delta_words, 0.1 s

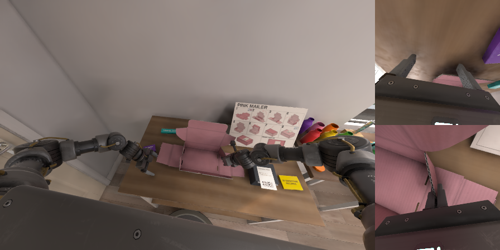R 234 750 356, -23 88 42, 91 4 41, 3. L -199 746 310, 43 90 -1, 13 -6 99, 100. Base. Camera 768, 0 76 65, 100 0 0

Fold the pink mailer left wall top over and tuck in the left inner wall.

R left 1 down 12 near 3 tipnear 1 tipright 2 close 2 L right 32 up 13 near 13 tipaway 10 ccw 5 tipright 5 open 1
